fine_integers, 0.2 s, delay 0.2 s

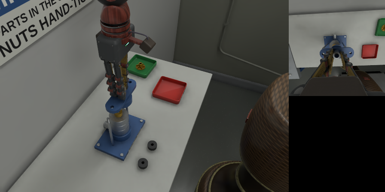R 536 365 228, 1 1 -100, 18 -98 -1, 26. Camera 229 692 670, 39 -56 -73, -82 -57 0
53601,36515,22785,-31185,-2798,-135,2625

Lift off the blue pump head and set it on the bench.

48657,27648,22467,-31191,-2808,-97,1912
